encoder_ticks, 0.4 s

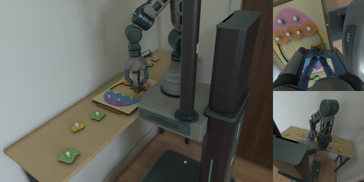R joints 69 -117 -3 143 -1 40 -71, 273 20 884, 0 1 -100, -50 87 1, 8, tips 0 -14 157, 13 0 157, 0 14 157, -14 0 157. Torso joints 567. Base. Camera -339 800 1454, 53 -67 -52, -81 -58 -8
2837,714,2011,3679,2041,2500,1235,8,0,-14,157,13,0,157,0,14,157,-14,0,157,567,0,0,2048

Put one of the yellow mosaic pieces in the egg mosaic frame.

2947,707,2073,3682,2047,2439,984,0,0,-6,153,1,0,150,0,1,150,-4,0,151,566,0,0,2048
